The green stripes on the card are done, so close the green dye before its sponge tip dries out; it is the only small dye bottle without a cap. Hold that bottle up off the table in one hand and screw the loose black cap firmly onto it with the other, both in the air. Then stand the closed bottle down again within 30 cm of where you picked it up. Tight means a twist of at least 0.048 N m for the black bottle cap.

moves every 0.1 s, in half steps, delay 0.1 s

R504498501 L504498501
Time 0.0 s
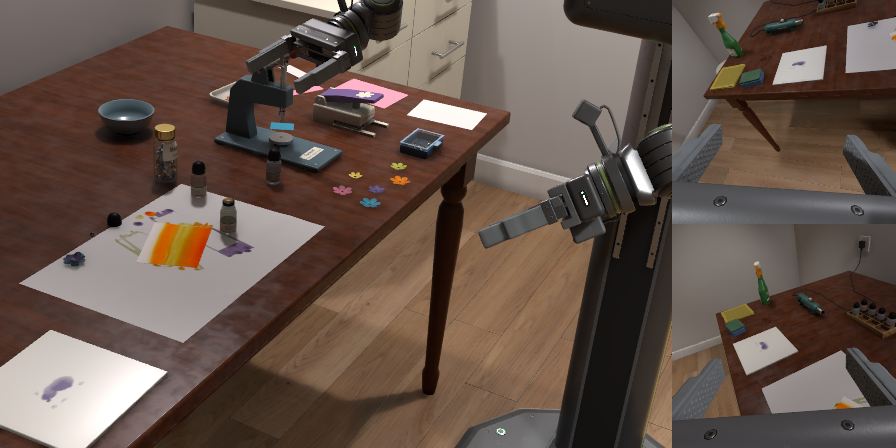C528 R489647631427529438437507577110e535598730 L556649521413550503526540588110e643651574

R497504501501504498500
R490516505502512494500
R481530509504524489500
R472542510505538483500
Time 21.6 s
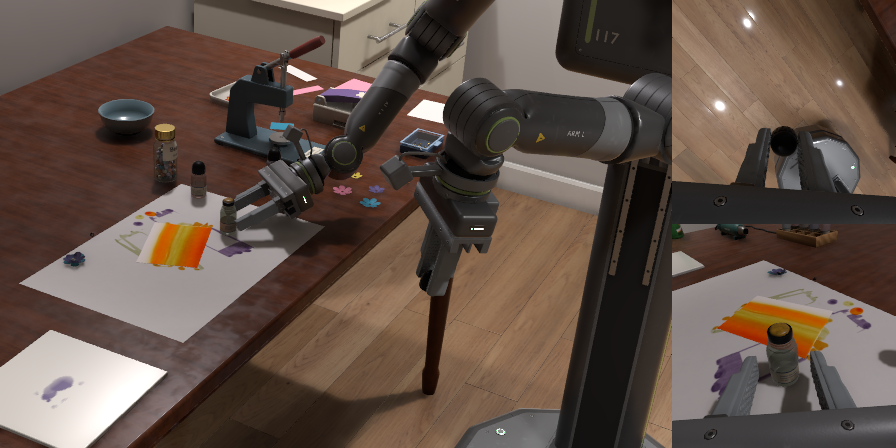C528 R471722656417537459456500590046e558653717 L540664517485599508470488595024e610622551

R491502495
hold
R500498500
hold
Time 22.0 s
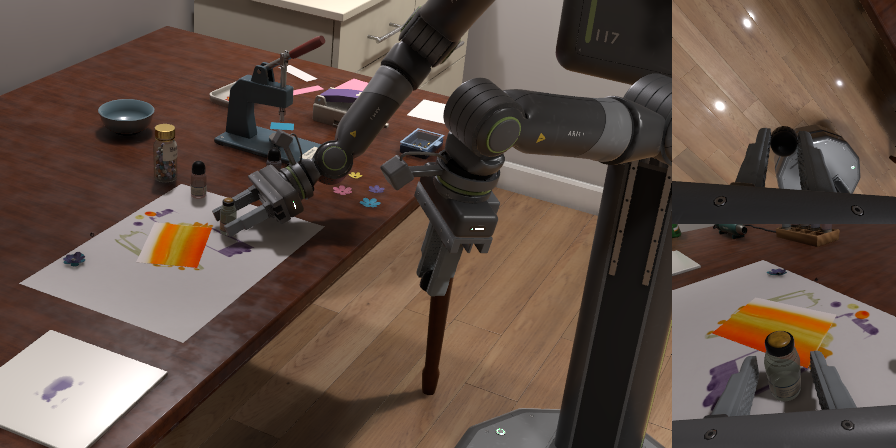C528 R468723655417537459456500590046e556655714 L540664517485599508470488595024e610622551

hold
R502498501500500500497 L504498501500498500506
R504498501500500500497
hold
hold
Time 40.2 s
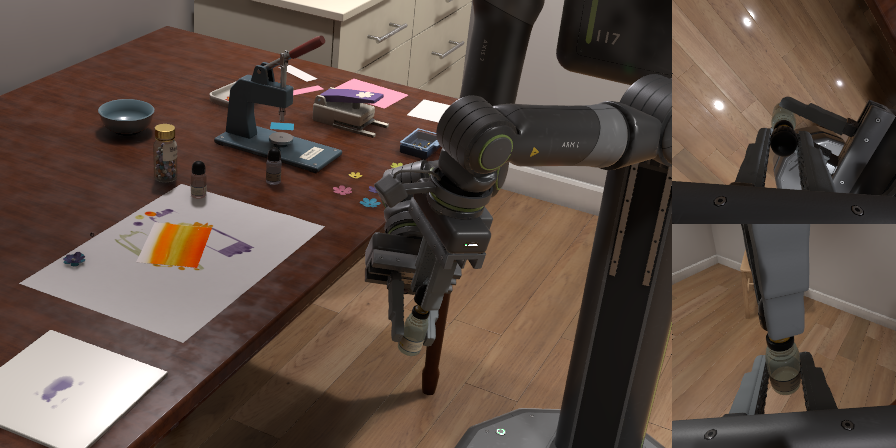C528 R537683517500546411401485493027e568677630 L539669517485599508469488594024e610622552

R504498501500500500497 L503510503
R504498501500500500497 L503510503
R504498501500500500497 L503506503
L503502503
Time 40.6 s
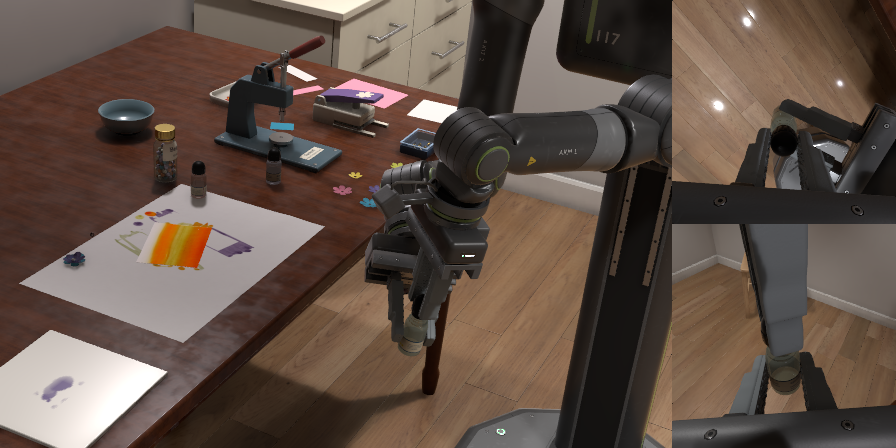C528 R537683517500546411401486493027e568677630 L539673518485599508469488594024e610622552

hold
R502498501499500502497 L505498504
R502498501499500502497
R504498501500500500497
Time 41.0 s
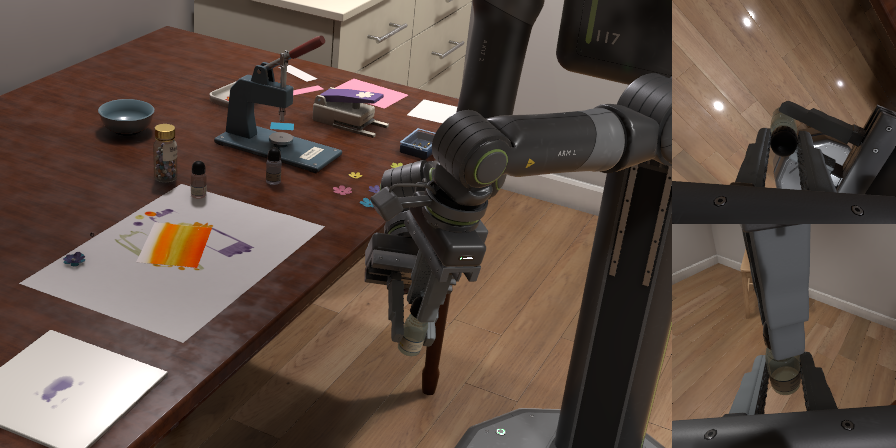C528 R537683516500546411401485493027e568677630 L539673518485599508469488594024e610622552

R504498501500500500497 L505502504502498501500
R502498501500500500497 L503506503502496501500
L503506503
R502498501500498500500 L505504504499502502500
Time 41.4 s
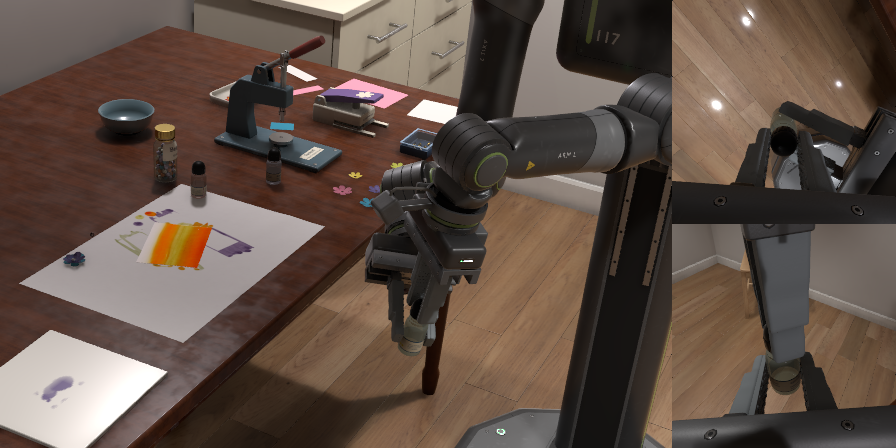C528 R537683517500546411401485493027e568677630 L538674518485598509468487594024e610622552

R504498501500496500500 L505502504497522503500
R504496501500492500500 L505500504492548504500
R504494501501490498497 L505498504487576507500
R504494501501490498497 L505498504485596508500
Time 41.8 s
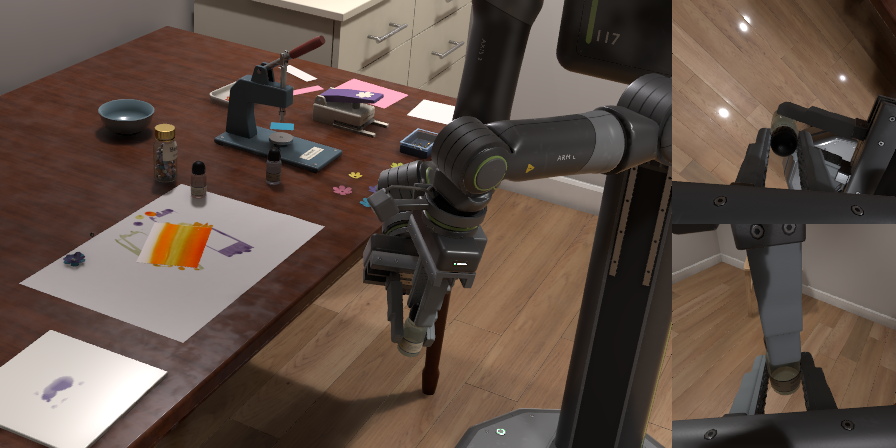C528 R537683517503546411402486490027e566677630 L538675518485598508485489598024e610622552

R504496499500488500497 L505500504484604510500
R503496499500488500497 L505500504484608510500
R504496499503486499500 L505500504484608510500
R504496499503486499497 L507498504484608510500
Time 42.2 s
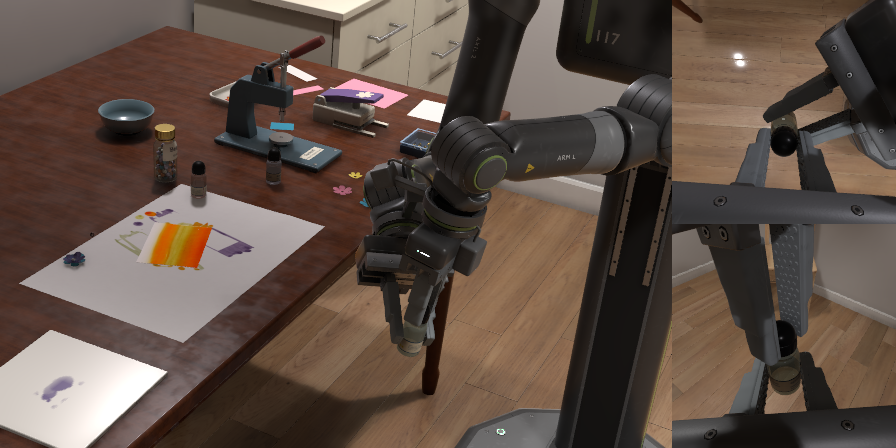C528 R537683516511547412403487481027e561676629 L538675518485598508559502581024e610622552

R503496499501486498500 L505500504482608509500
R502496501503486499497 L507500504482608509500
R502496501503486499500 L506498506484608510500
R504496501503486499500 L507500504485608508500
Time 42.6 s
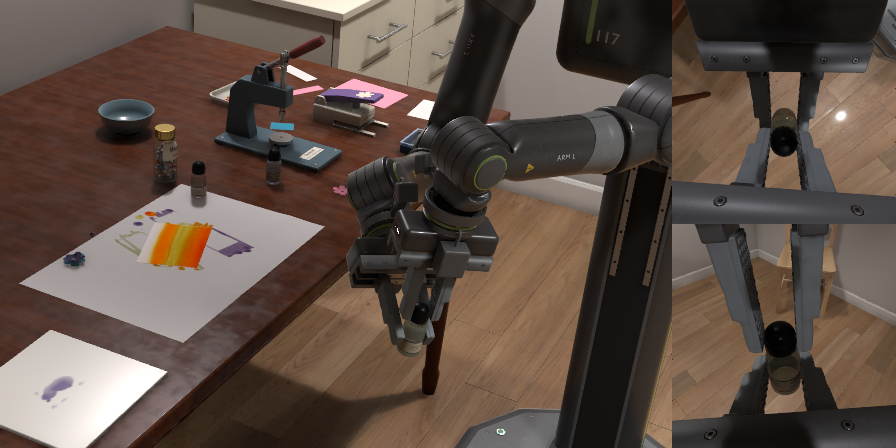C528 R538683516521548415405488470027e556674628 L538675518484598508598515511024e610623552

R502496501503484499500 L507500504483608507500
R502496501503484499500 L505498504482608509500
R501496503503484499500 L507500504484608510500
R503496503503484499500 L507500504484608510500
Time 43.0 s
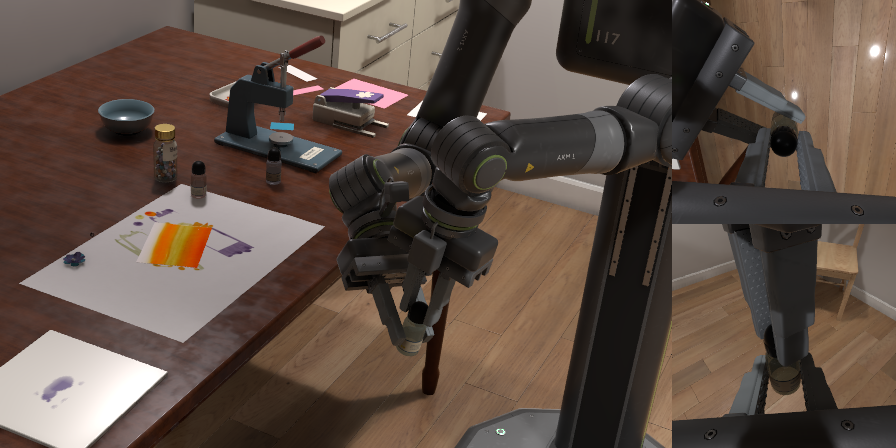C528 R538683516531550419410490458027e550672626 L538675518485598508573517434024e610622552

R504496501503486499500 L507500504482608509500
R503496503503486499500 L507500504482606509500
R503496503503484499500 L507500504482606509500
R503496503503484499500 L508500502482608509500
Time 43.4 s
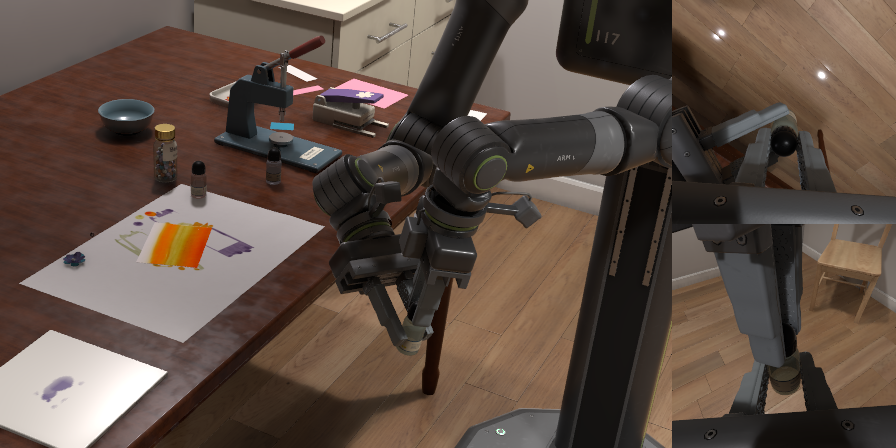C528 R538683517541551424415491448027e546669624 L538675518484598508500509400024e610623552

R503496503503486499500 L508500502483608507500
R503496503501486498500 L508498502483608507500
R503496503501486498500 L508500502482608509500
R503496503503486499500 L508500502482606509500
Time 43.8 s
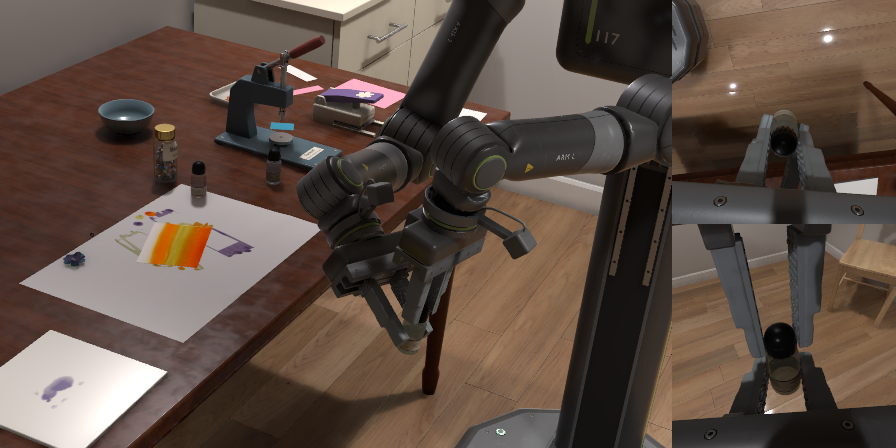C528 R538683517550552431422493438027e542666621 L538675518485598509427495432024e610622552

R505496504503486499500 L508498502482608509500
R505494504503488499500 L508498502482608509500
R504496501501490498497 L506500502482606509500
R504496501501490498497 L506500502484604510500
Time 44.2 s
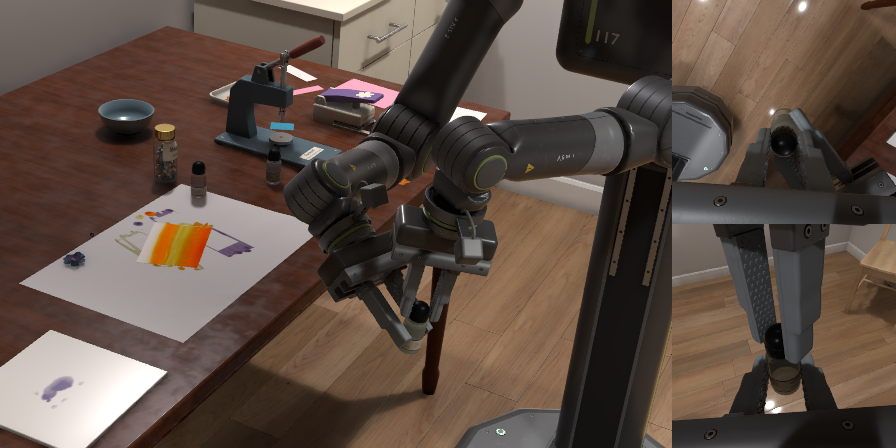C528 R538683517558553437429495430027e539663617 L538675518485598508402484509024e610623552

R504496501503490499497 L506498502485592508500
R504496501500490500500 L508498502487572507500
R503498503500494500500 L507498504494542505500
hold
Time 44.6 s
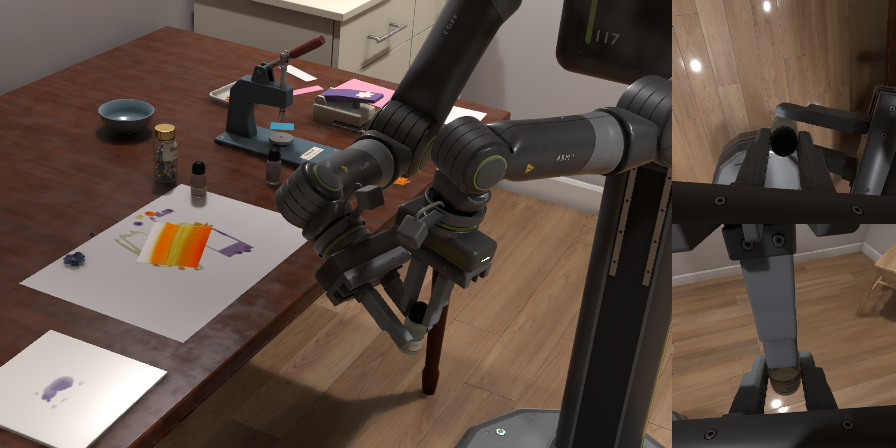C528 R539682517562552442434496425028e538661615 L538675518485598508430483570024e610623552

L505498504
hold
R504496501500498500497
R504496501500498500497
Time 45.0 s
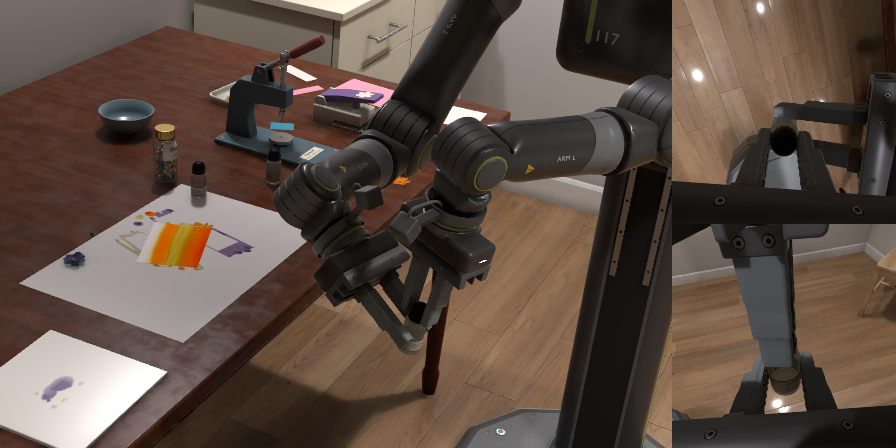C528 R538683517563552442434496425027e538661614 L538675518485598509435483574023e610623552

R504498501500498500497
R504498501500500500497
R503498503500500500497
R503498503500498500497
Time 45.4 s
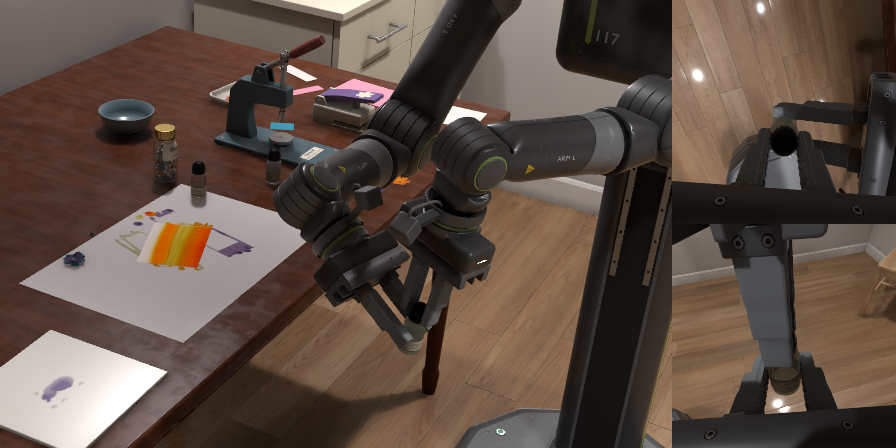C528 R538682517563552443434497425027e537661614 L538675518485598509435483574023e610622552

R504496501500498500497
hold
R504498501500500500497
R504498501500498500497 L507498504498502499522
R503498503500498500497
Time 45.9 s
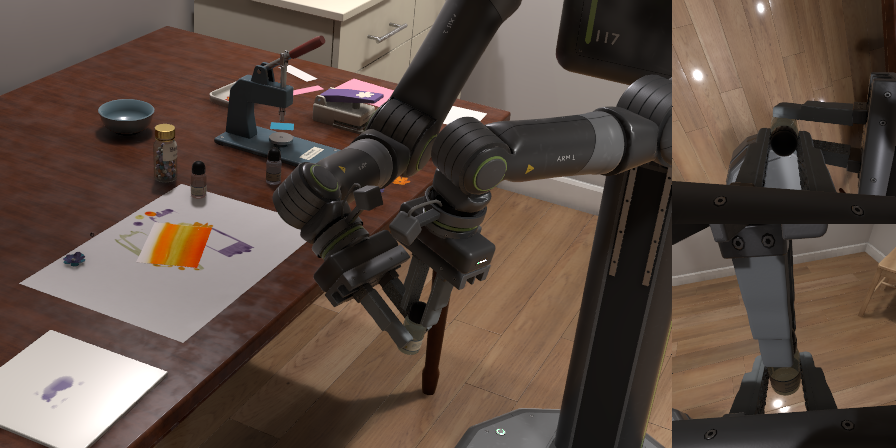C528 R538682517563552443434497425027e537660614 L538675518485598509435483574023e610622552

L505498504
hold
hold
R504498501
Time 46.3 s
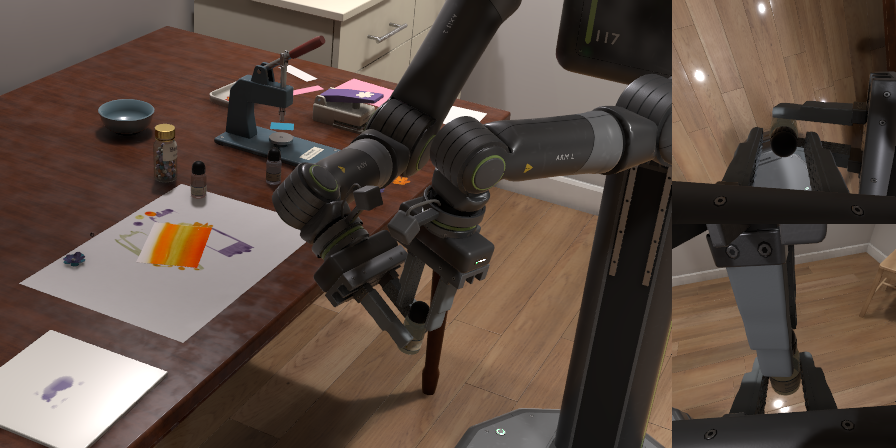C528 R539682517563552443435497424027e537660614 L538675518485599508435484574044e610622552

L508488502
L512470502
L522458497499492502500
L540456487494480505500
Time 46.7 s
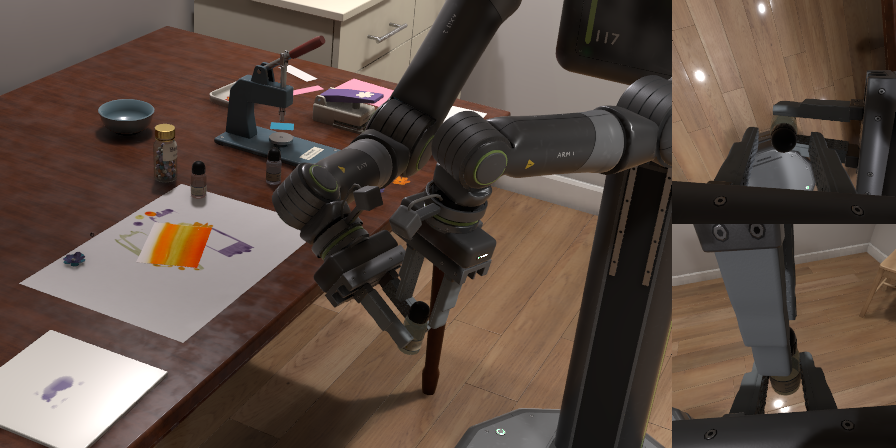C528 R539682517563552443435497424027e537660614 L539672518485599508435484574045e610623552

R503498503499502502500 L556462482492468506500
R499498510497504503500 L569470480491460508500
R491502522495508503500 L579478477490454512500
R475510551490516505500 L584482474489450513500
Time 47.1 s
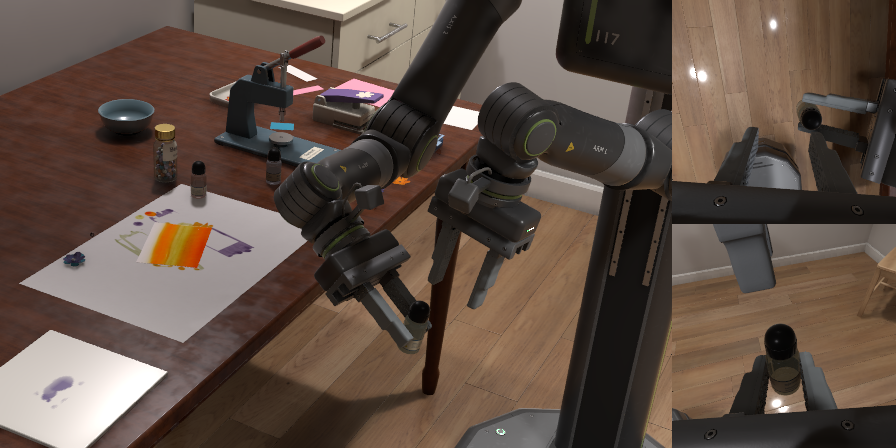C528 R538683518562553442434495425027e538661616 L549664514479598499421484559045e616637555

R462516580486526506500 L581484475489452513500
R452520600486532506500 L571484481493462510500
R448522605488534505500 L553488485495474509500
R448522605489536501500 L531494489498486506500
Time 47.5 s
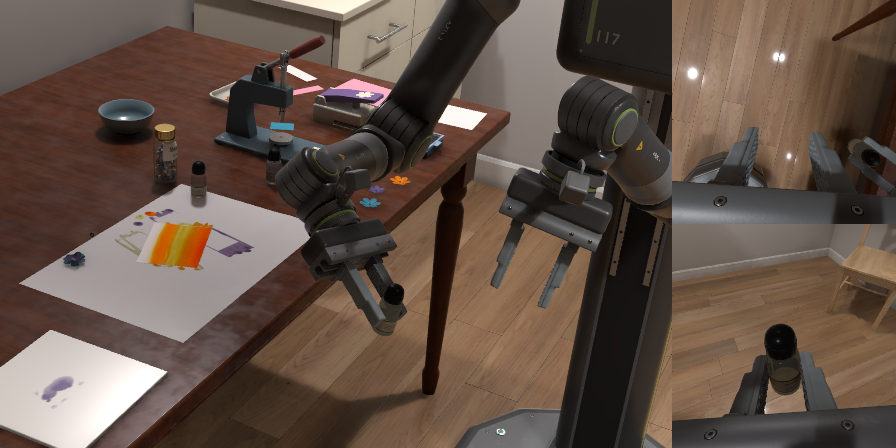C528 R530686534548549427422486439027e537670638 L566660509472595484407478531045e624650560

R448522603492538498500 L514498494
R448524605495540496500
R447524607497542495500
R447522609498542493500
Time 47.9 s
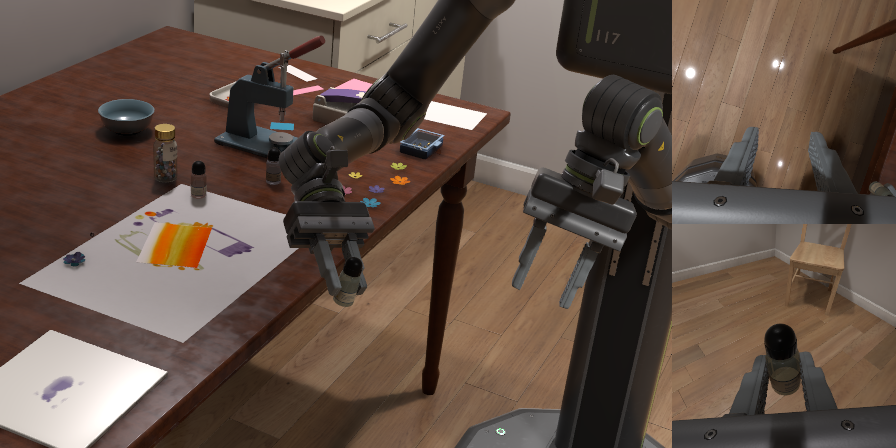C528 R518692557525545414408484465027e538670670 L570660507471594481406476525045e627652560

R447522609496542492500
R447522607496544492500
R447522609497546491500
R447520609496546492500
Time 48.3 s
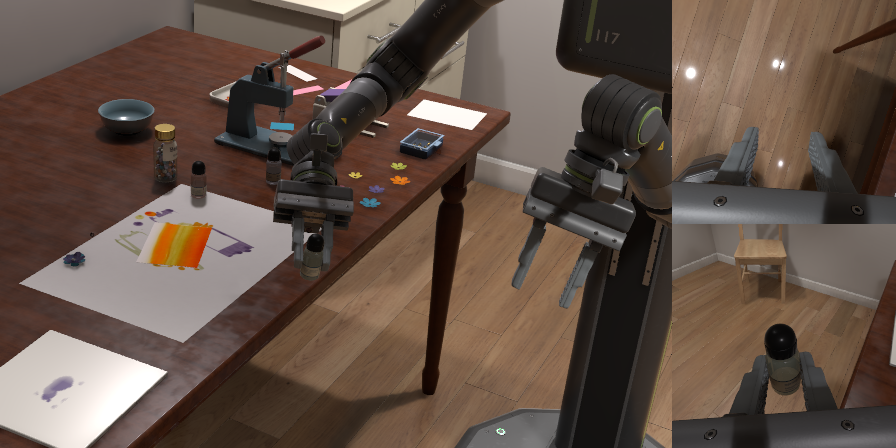C528 R505697582498542409401490497027e541662695 L570659507471594481406476525045e627651559

R444522610496548492500
R444522610496550492500
R443524612495552494500
R445524615495552496500
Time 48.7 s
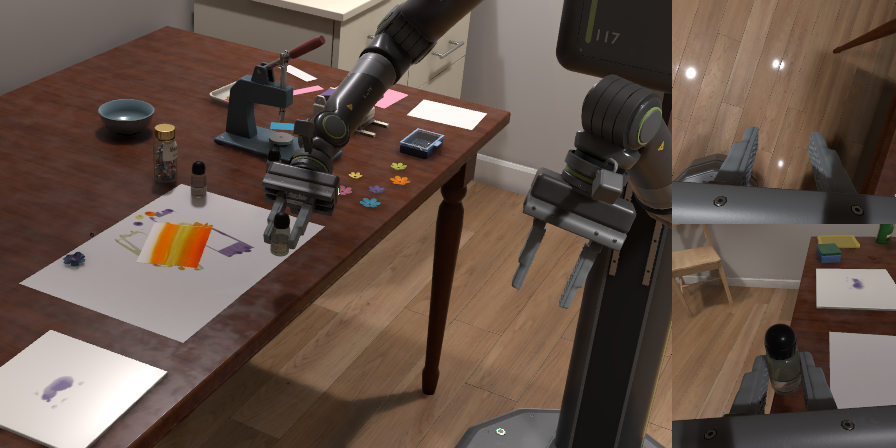C528 R493702606469541414406497533027e545652712 L570659507471594481406476525045e627651559

R444524617494552498500
R444524618496552501500
R444526618497552503500
R447532613499550504500
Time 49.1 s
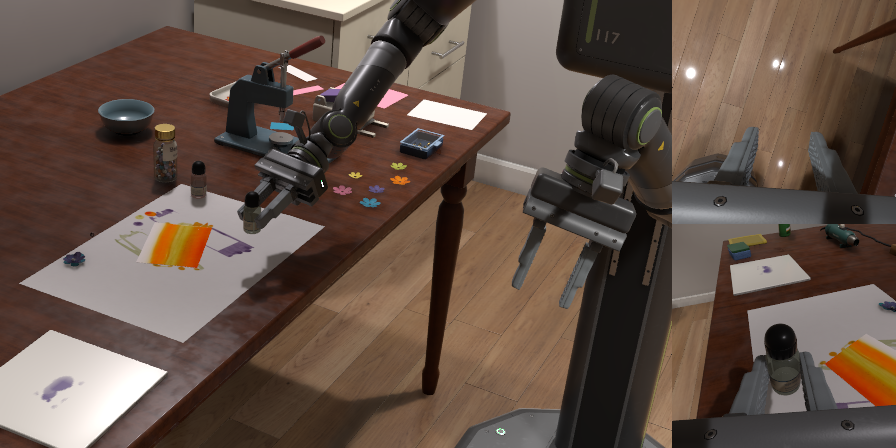C528 R480707632439539431425501567027e551647720 L570659507471594481406476525045e627651559

R455538601499546504500
R471542571499534502500
R484542537500522500500
R493536515500512500500
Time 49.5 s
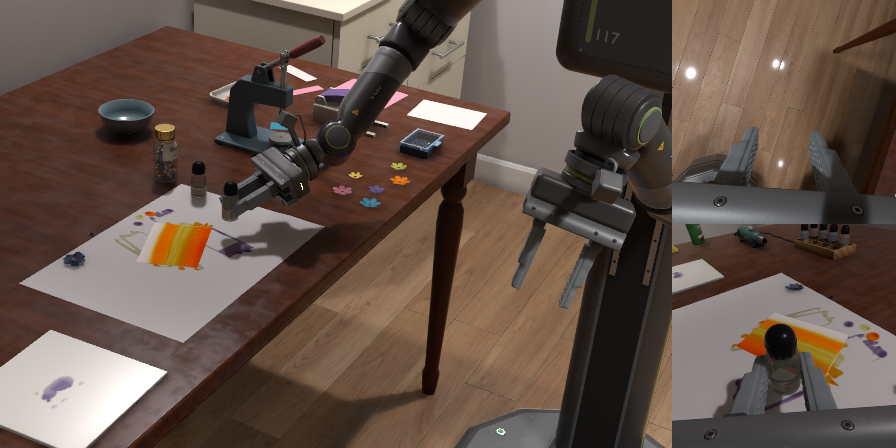C528 R470715653419537454451500587027e554649720 L570659507471594481406476525045e627651559

R501528504
R504520501
R502512501501500498500
hold
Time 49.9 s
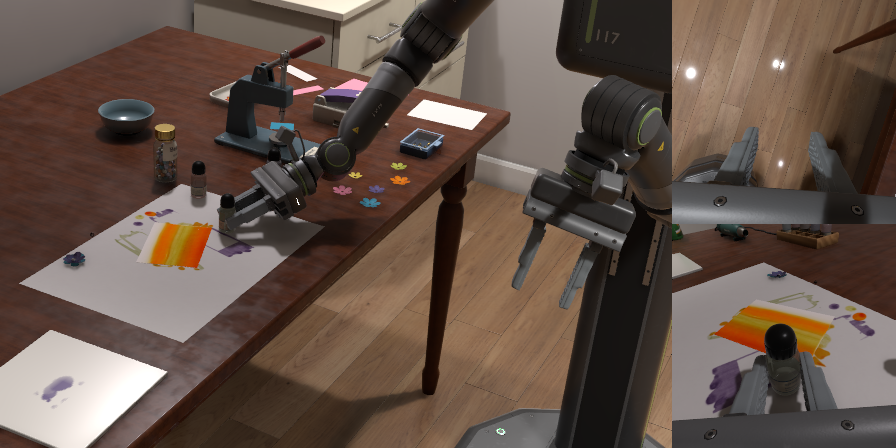C528 R469722655417537458455500589027e556654716 L570660507471594481406476525045e627651559

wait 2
R502500501
hold
L502498501
L500498500
hold
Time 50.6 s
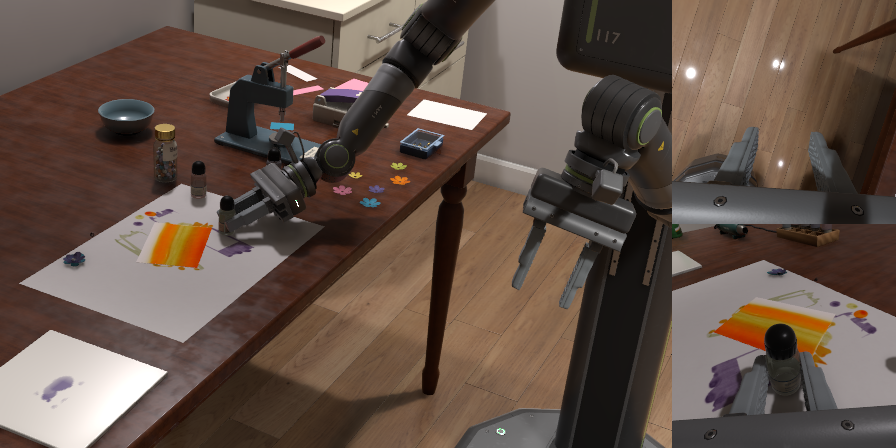C528 R469722655417537459455500590027e556654715 L570660507471594481406476525045e627651559

hold
R502500501500500500539
hold
hold
hold
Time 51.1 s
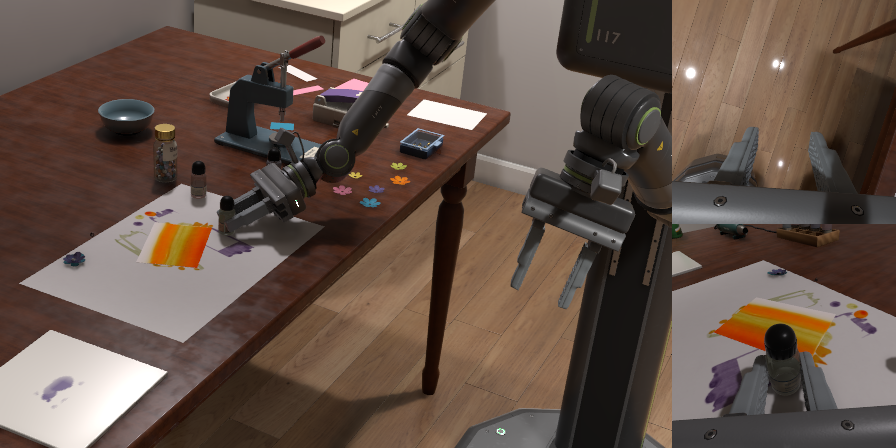C528 R469723655417537459455500590031e556654715 L570659507471594481406476525045e627651559

hold
hold
hold
R506496502
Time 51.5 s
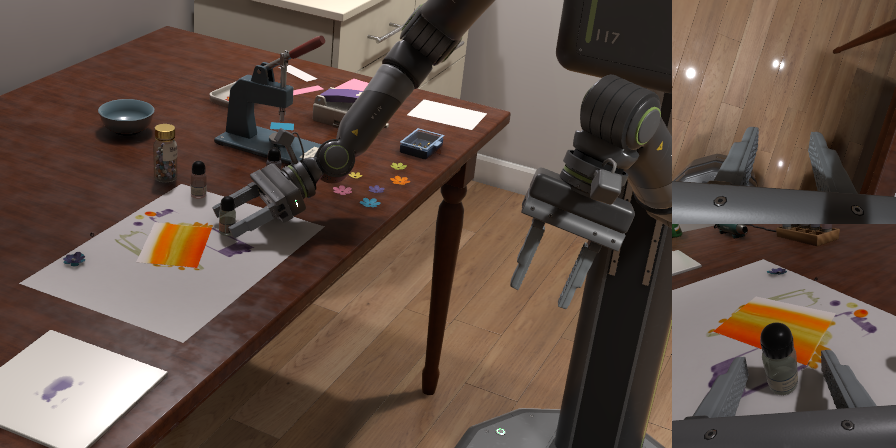C528 R469723655417538459455500590066e556654715 L569659507471594481406476525045e627651559

R509496505
R516492509
R527486513
R540474519
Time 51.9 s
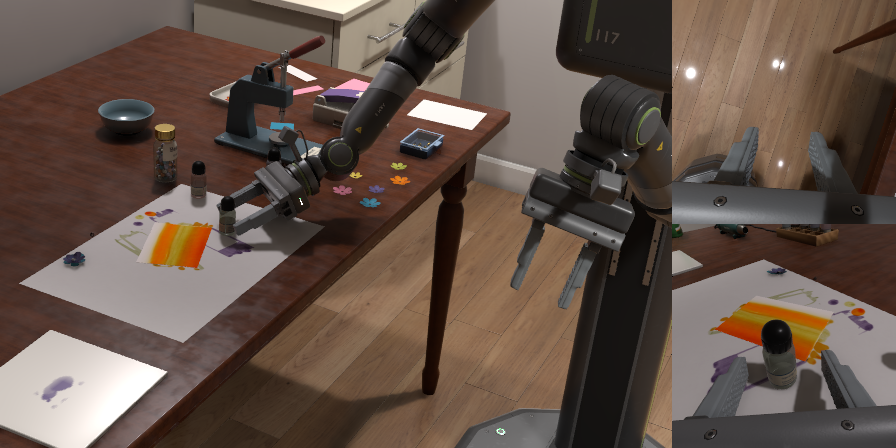C528 R471722657417538459455500590066e557653717 L569660507471594481406476525045e627651559

R551458525
R556444528
R555434526
R544440520
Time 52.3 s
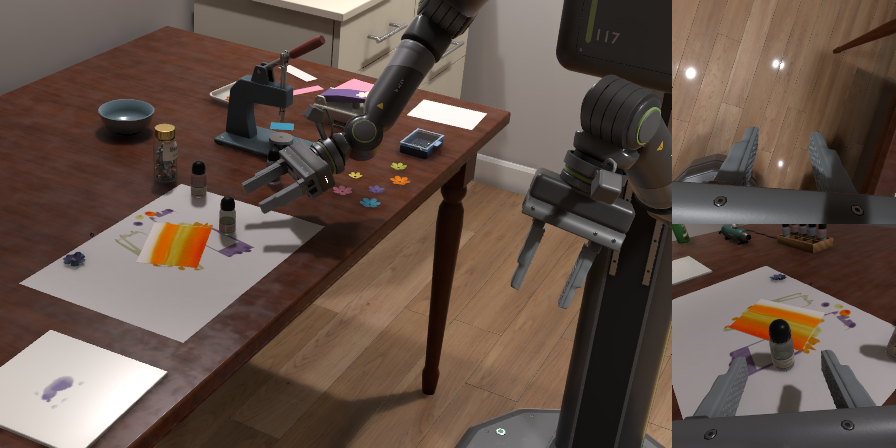C528 R482712662417538459456500590066e563645726 L570659507471594481406476525045e627651559

R529458513
R517478507
R508490502
hold
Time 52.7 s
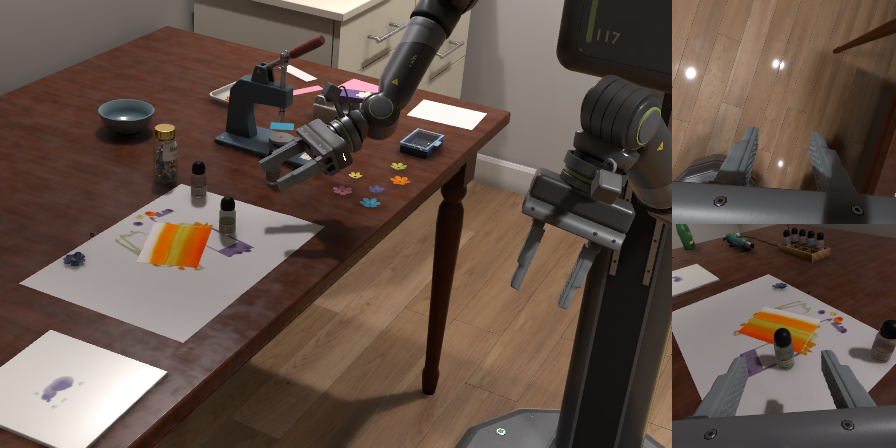C528 R488704665417538459455500590066e566636732 L570660507471594481406476525045e627651559

L504498501
hold
hold
hold
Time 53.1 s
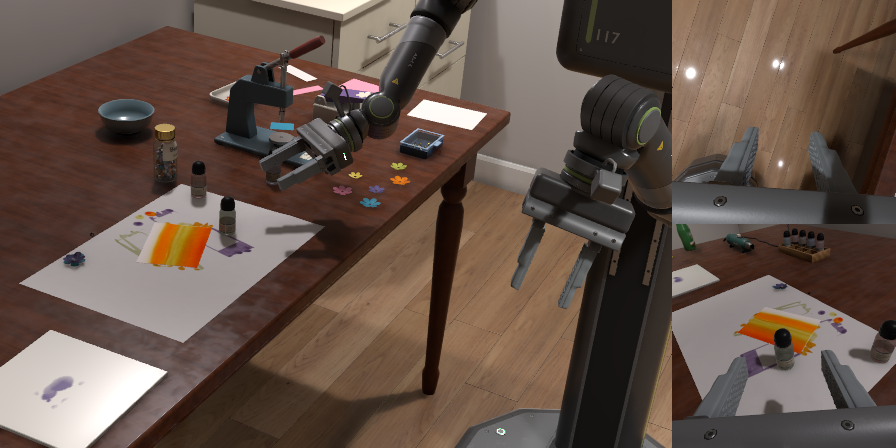C528 R488704665417538459455500590066e566636733 L570659507471594481406476525045e627651559

hold
hold
hold
hold
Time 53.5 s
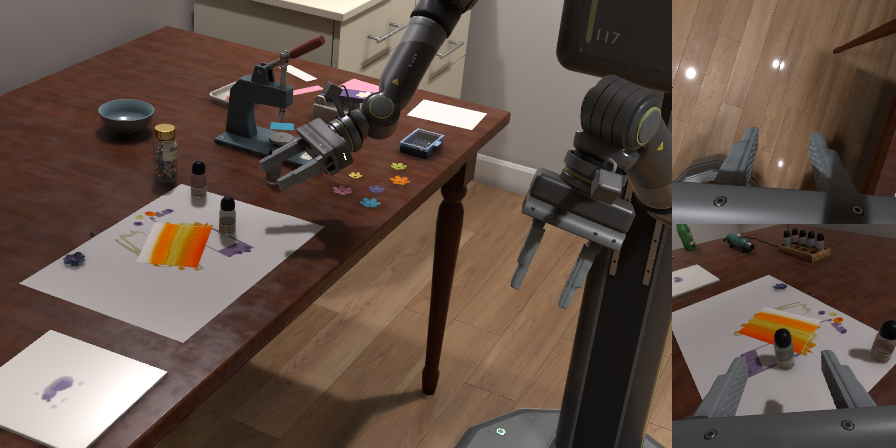C528 R488704665417538459455500590066e566636733 L570659507471594481406476525045e627651559

done
